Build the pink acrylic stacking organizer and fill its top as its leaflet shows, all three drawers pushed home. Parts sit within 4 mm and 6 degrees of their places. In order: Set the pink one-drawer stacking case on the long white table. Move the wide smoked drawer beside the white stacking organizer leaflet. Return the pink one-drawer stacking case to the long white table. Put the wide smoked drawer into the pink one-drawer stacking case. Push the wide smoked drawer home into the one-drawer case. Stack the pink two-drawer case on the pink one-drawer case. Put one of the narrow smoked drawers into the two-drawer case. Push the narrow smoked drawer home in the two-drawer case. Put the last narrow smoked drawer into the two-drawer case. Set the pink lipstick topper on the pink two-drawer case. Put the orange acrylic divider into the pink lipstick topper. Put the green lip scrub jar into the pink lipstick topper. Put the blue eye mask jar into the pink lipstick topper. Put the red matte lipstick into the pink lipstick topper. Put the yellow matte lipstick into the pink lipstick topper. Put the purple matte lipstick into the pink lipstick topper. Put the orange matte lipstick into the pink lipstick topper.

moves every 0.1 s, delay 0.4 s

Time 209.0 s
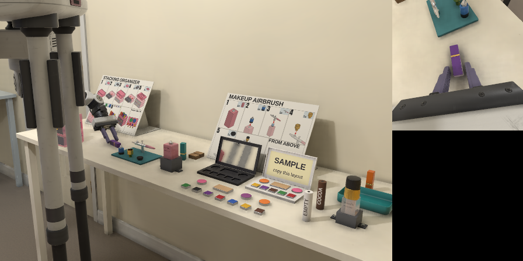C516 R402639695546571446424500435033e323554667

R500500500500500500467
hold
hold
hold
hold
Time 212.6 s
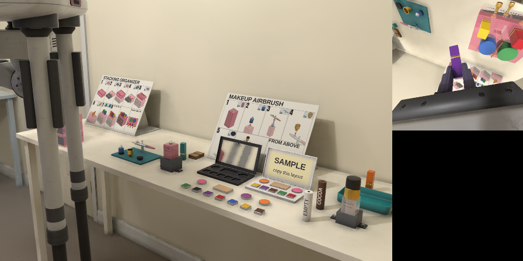C516 R356574694544584530412534534020e276528604

R485538500512505505500
R494537501505502502500
R499527500
R500515499
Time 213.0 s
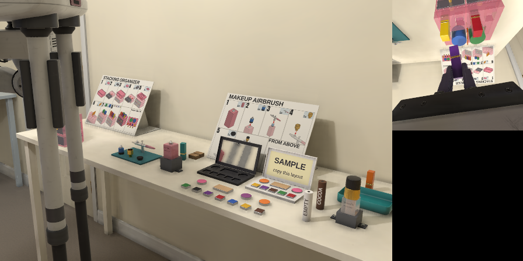C516 R341578694542572555418504557020e271543584

hold
hold
hold
R499504500499500501500
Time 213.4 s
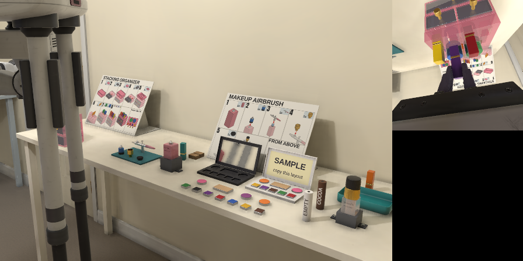C516 R339590693542571557419500559020e271551581

R498508500499500502500
R499509501
R500509500
R500510500
R500511500
